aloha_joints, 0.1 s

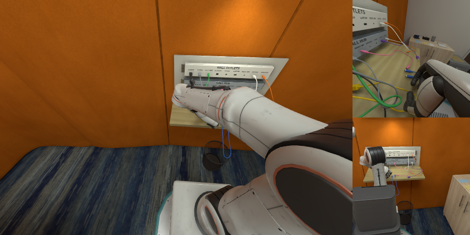R joints -25 -6 126 -72 89 125, 493 -3 900, 37 -10 -92, -18 -98 3, 9, tips 24 45 154, 25 89 157, 9 62 105, -14 57 94, -30 56 84. Torso joints 353. Base. Camera 19 162 1418, 67 4 -74, 7 -100 0
[-0.429, -0.107, 2.198, -1.250, 1.553, 2.173, 0.07, 0.024, 0.045, 0.154, 0.025, 0.089, 0.157, 0.009, 0.062, 0.105, -0.014, 0.057, 0.094, -0.030, 0.056, 0.084, 0.353, 0.000, 0.000, 0.000]

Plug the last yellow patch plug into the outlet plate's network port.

[-0.402, -0.138, 2.249, -1.270, 1.414, 2.191, 0.04, 0.024, 0.048, 0.154, 0.025, 0.086, 0.156, 0.008, 0.061, 0.105, -0.014, 0.057, 0.092, -0.030, 0.056, 0.083, 0.353, 0.000, 0.000, 0.000]
